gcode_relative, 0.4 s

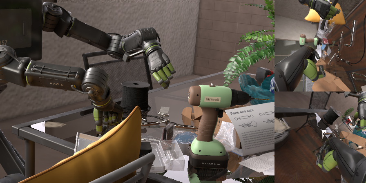R 555 -20 3, -1 5 -100, -30 95 5, 0, tips 18 36 106, 19 53 108, 6 45 62, -10 43 56, -22 42 51. L 610 250 119, 56 24 -80, -47 88 -6, 13, tips 17 -27 106, 17 -67 107, 7 -43 74, -10 -40 66, -21 -40 59. Camera 1435 -1062 481, -57 78 -24, 80 60 7

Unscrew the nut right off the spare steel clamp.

T1 G91 G1 X-0.7 Y-0.1 Z0.3 A0.1 B-0.1 C2.2 S0.0
T2 G91 G1 X-0.1 Y0.3 Z0.0 A0.0 B0.0 C0.0 S13.5
